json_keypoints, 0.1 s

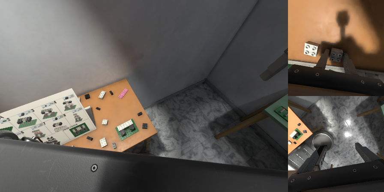R 370 -350 521, 0 0 -100, 18 -98 0, 110. L 149 505 18, 0 0 -100, -50 86 0, 40. Camera 120 7 738, 55 6 -83, 10 -99 0
{"right": {"points": [370.1, -350.2, 641.4, 358.9, -286.2, 521.4, 382.0, -414.1, 521.5]}, "left": {"points": [149.0, 504.5, 137.8, 133.8, 531.0, 17.9, 164.2, 478.8, 17.7]}}

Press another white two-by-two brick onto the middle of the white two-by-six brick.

{"right": {"points": [370.2, -350.5, 641.3, 359.1, -286.5, 521.3, 382.0, -414.4, 521.3]}, "left": {"points": [149.1, 504.3, 137.7, 143.4, 514.4, 17.8, 154.7, 495.0, 17.7]}}
